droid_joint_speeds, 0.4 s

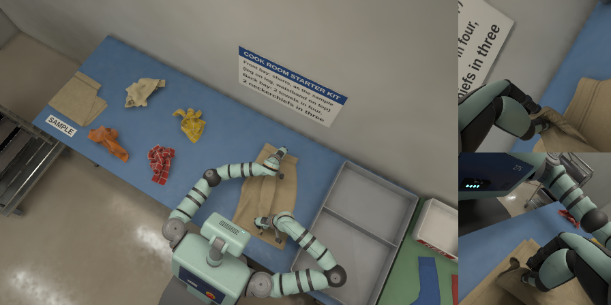R joints 114 82 -72 133 151 -68 -8, 366 -99 91, -13 -2 -99, -16 99 0, 0, tips 12 25 104, 18 37 104, 3 39 105. L joints 104 23 -54 63 55 -91 74, 759 -11 75, 31 16 -94, -94 16 -29, 0, tips 14 -24 104, 18 -37 104, 4 -34 103. Torso joints 89. Base. Camera 132 -111 1707, 28 19 -94, 51 -86 -2

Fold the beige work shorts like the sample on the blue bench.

[-0.09, 0.08, -0.01, 0.03, -0.01, -0.01, -0.08, 1.00, 0.000, 0.000, 0.000, 0.000, 0.000, 0.000, 0.000, 0.000, 0.000, 0.01, -0.08, -0.05, -0.08, -0.07, 0.00, 0.03, 1.00, 0.000, 0.000, 0.000, 0.000, 0.000, 0.000, 0.000, 0.000, 0.000, 0.000, 0.000, 0.000, 0.000]
